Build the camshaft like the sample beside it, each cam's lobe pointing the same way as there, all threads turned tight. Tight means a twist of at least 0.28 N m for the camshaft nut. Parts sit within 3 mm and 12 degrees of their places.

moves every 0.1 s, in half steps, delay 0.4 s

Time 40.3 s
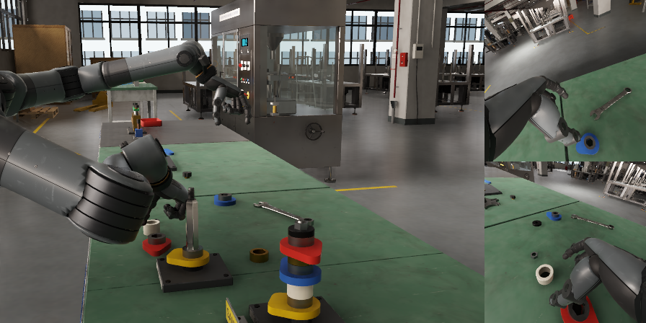C511 R447591545467589531577507563051t517501623i528593625m506544575r487540567e451549424 L488545622507597475410496458048t517498623i527410625m506456575r487460567e374517614

R491520509t500509500i499489500
R496516503t500507500i499488500
Rt500507500i499493500
Rt500498500i500497499
Rt501508498i499490497m500500498r500500499
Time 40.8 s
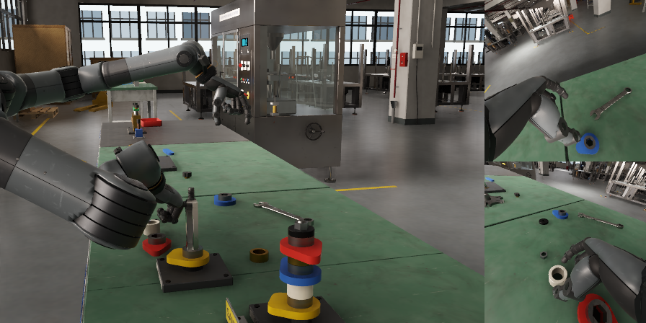C511 R442596551466589530577508564027t517517624i526577625m506544575r487540567e450554429 L488545622507597475409496458048t517498623i527410625m506456575r487460567e374517614

Rt502517496i499480494m500500497r500500497
Rt502526493i498476491
Rm500500497r500500497
Rt503527493i498475491m500500497r500500497
Rm500500497r500500497
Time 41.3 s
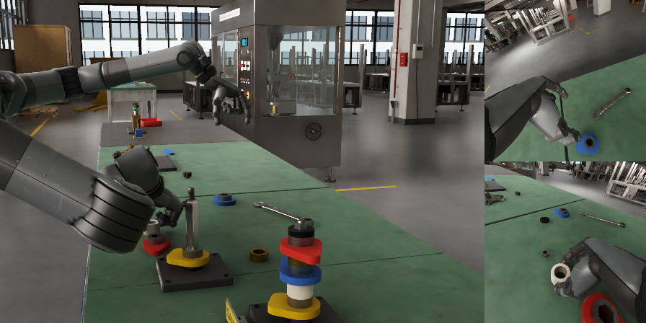C511 R442597551466589530577507564021t517519624i526570625m506544575r487540566e450554429 L488545622507597475409496458048t517498623i527410625m506456575r487460567e374517614

Rt505526493m500500497r500500497
Rm500500497r500500497
hold
R500494500t506526493m500500497r500501498
R502484498
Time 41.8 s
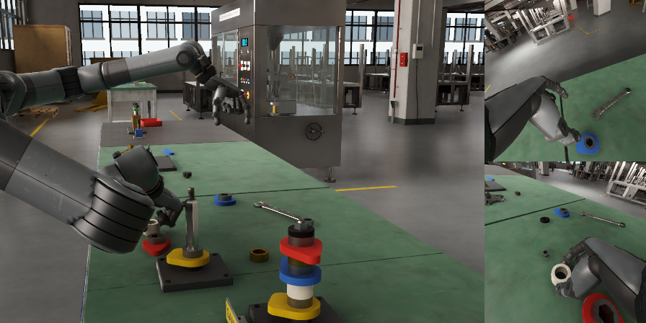C511 R442597551466589530577507564019t514521623i525568624m506544570r487540562e450554429 L488545622507597475409496458048t517498623i527410625m506456575r487460567e374517614

R505470495e509480495
R510456489m500501498r500501499e512470489
R517442480e513462480
R527432467e512452467
R537420450m500500499r500501499
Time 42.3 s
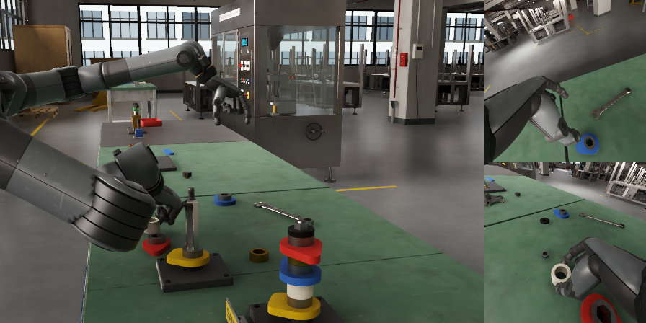C511 R442595551466589530577508564019t515521623i525569625m506544566r487541558e450554429 L488545622507597475409496458048t517498623i527410625m506456575r487460567e374517614

R543416435
R549416424
R552420416498500502500
R555426408
R557432403
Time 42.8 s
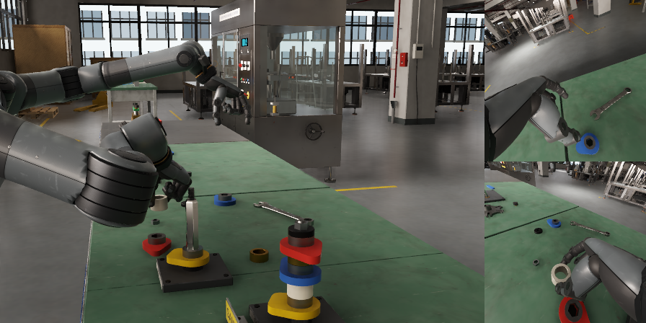C511 R451575540467589530577507563019t515521623i525569625m506545564r486542557e453539417 L488545622507597475409496458048t517498623i527410625m506456575r487460567e374517614

R556438399498500500500e450432421 Le498500500
R556444397
R557454395
R555464394t507526492
R548476401498500502500
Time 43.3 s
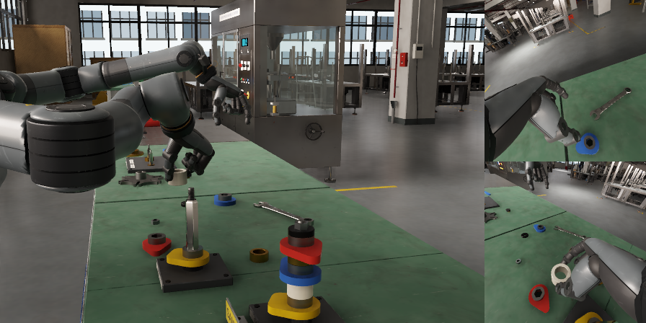C511 R465556515466589530577508563019t515521623i525569625m506545563r486543557e443521395 L488545622507597475409496458048t517498623i527410625m506456575r487460567e374517614

R542486413
R533502432
R525512449498500500500
R512512471
R503504490498500500500
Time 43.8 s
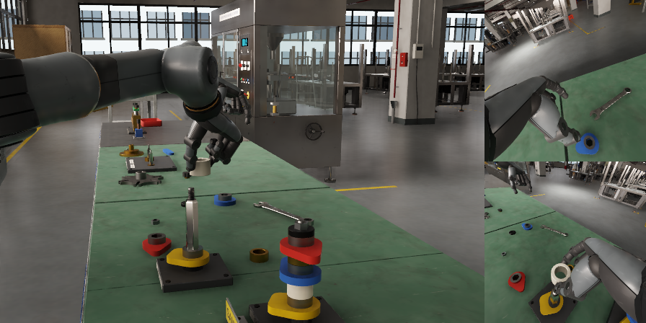C511 R478547490466589529577509563019t516521623i526569625m506545563r486543557e430511383 L488545622507597475409496458048t517498623i527410625m506456575r487460567e374517614

R500500500
hold
hold
hold
R488500511
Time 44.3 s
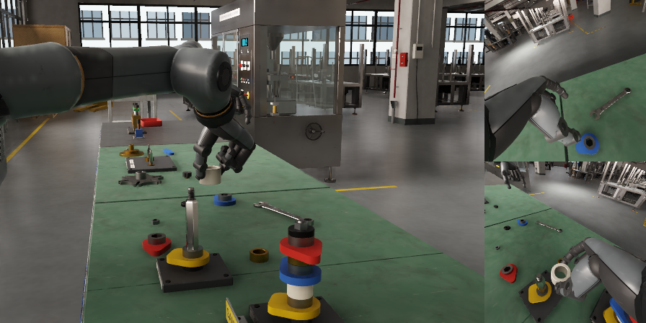C511 R482549481466590528577509563019t516521623i526569625m506545563r486543557e424508379 L488545622507597475409496458048t517498623i527410625m506456575r487460567e374517614

R477502521
R470504526502500500500
R468506528
R471508524502500500500
R477510519
R484512512502500500500
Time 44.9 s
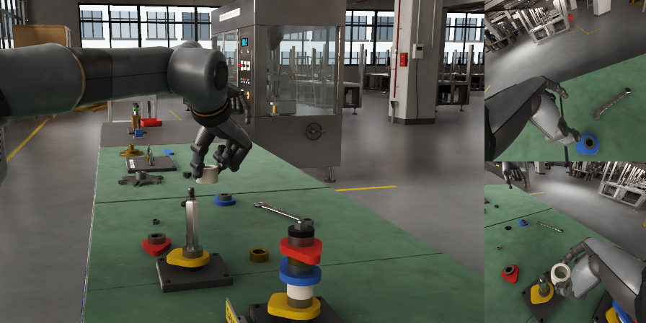C511 R479549484466590528577509563019t516521623i526569625m506545563r486543557e425508380 L488545622507597475409496458048t517498623i527410625m506456575r487460567e374517614

R491514507
R498518502
R500522500
R500524500
R500522500
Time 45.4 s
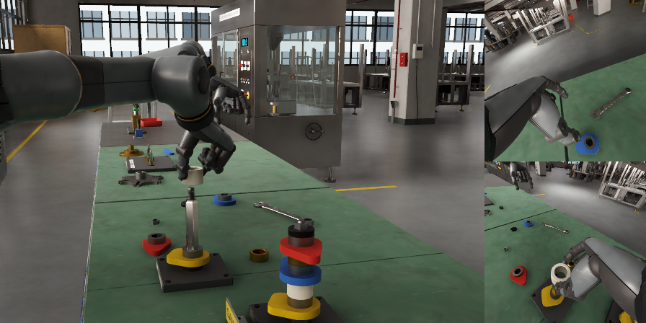C511 R473552489466589530577508563019t516521623i526569625m506545563r486543557e425509380 L488545622507597475409496458048t517498623i527410625m506456575r487460567e374517614

R498520500
R500518500
R500516500
R500518500e500500500
R500524500
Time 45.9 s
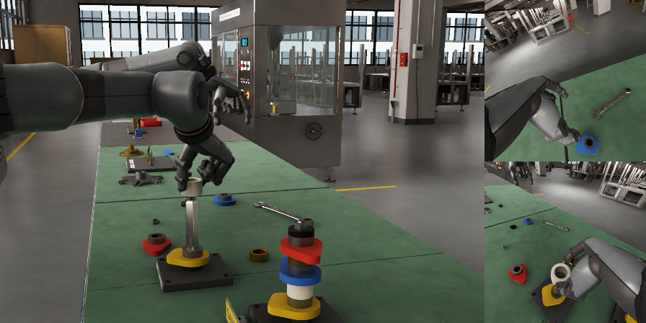C511 R473557489466589530577508563019t516521623i526569625m506545563r486543557e426511380 L488545622507597475409496458048t517498623i527410625m506456575r487460567e374517614

R500528500
R500536500
R500546498
R500552498
R500552500
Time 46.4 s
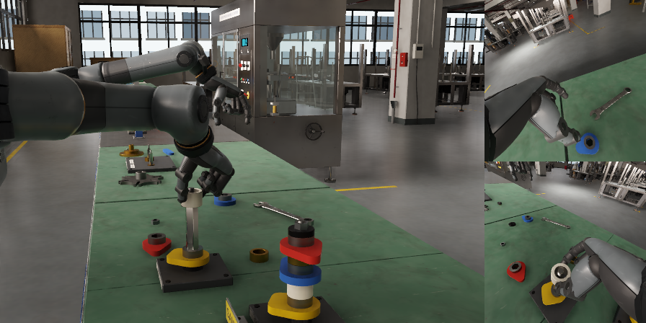C511 R473563489466589530577509563019t517521623i526569625m506545563r486543557e426513380 L488545622507597475409496458048t517498623i527410625m506456575r487460567e374518614

R502548500
R502540500
R500532498
R500524498
R502516500
